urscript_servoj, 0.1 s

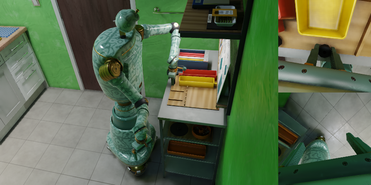R joints 37 -11 67 109 94 139 82, 322 -472 -3, 0 0 -100, -50 -86 0, 110. L joints 88 47 -116 125 86 -80 107, 348 196 21, 1 1 -100, -1 -100 -1, 29. Torso joints 323. Base. Camera 712 -1288 1255, -31 69 -65, 94 33 -10
servoj([0.6462, -0.1990, 1.1611, 1.9046, 1.6322, 2.4299, 1.4372]) # right
rq_move(0) # right
servoj([1.5418, 0.8208, -2.0328, 2.1762, 1.5088, -1.3947, 1.8634]) # left
rq_move(188) # left
set_torso([0.323])
set_base([0.000, 0.000, 0.0000])

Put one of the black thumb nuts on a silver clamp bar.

servoj([1.6239, 0.8512, -2.0168, 2.2356, 1.6046, -1.4442, 1.8803]) # left
rq_move(202) # left
